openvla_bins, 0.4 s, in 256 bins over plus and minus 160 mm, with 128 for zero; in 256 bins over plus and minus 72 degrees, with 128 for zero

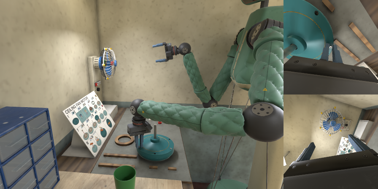R 103 -300 1266, -97 11 23, 23 76 60, 110. L -14 265 900, 1 96 28, -93 11 -35, 13. Base. Camera 1403, 0 -96 -27

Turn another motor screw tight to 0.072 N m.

128 128 128 128 128 128 255 128 128 128 128 48 105 29 128 128 128
